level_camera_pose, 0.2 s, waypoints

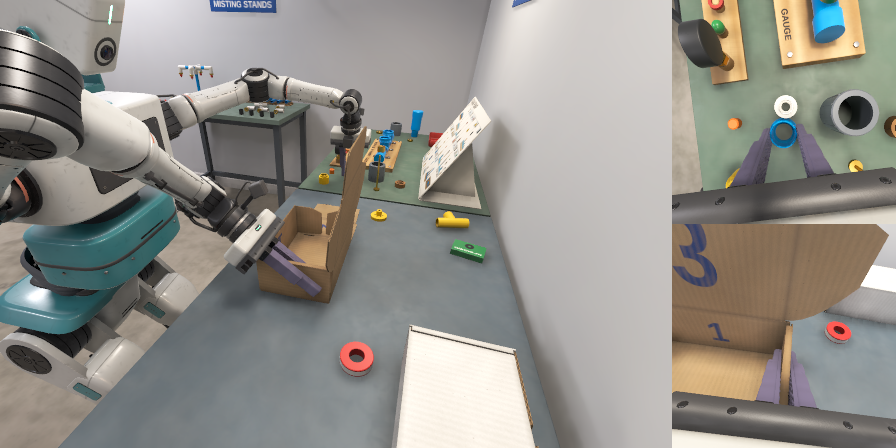R -29 416 459, 77 61 -18, -23 0 -97, 9. L 66 431 1078, 6 97 22, 97 0 -26, 39. Base. Camera 1255, 2 52 86, 100 -3 0
R493604365577561482477500403009 L516608520506597522597500474039 B500500500

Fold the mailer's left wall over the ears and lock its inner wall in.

R493604365577561482477501403007 L517608520506597522597500474037
